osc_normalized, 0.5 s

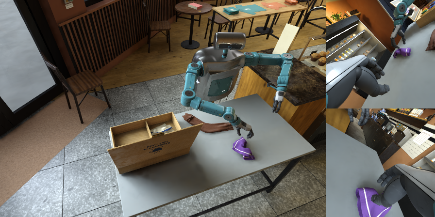R 633 -90 93, 10 13 -99, 64 75 16, 37, tips 14 21 124, 21 73 125, 4 73 125. L 544 209 152, 27 -21 -94, -73 58 -34, 30, tips 15 -25 124, 21 -69 126, 4 -69 125. Base. Camera 1232 -857 1162, -68 22 -70, 32 95 -2

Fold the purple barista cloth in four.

[0.042, -0.196, -0.095, -0.058, 0.064, -0.515, 0.20, 0.007, 0.003, 0.007, 0.000, 0.000, 0.000, 0.000, 0.000, 0.000, 0.000, 0.000, 0.000, 0.000, 0.000, 0.000, 0.38, 0.000, 0.000, 0.000, 0.000, 0.000, 0.000, 0.000, 0.000, 0.000, 0.000, 0.000, 0.000]
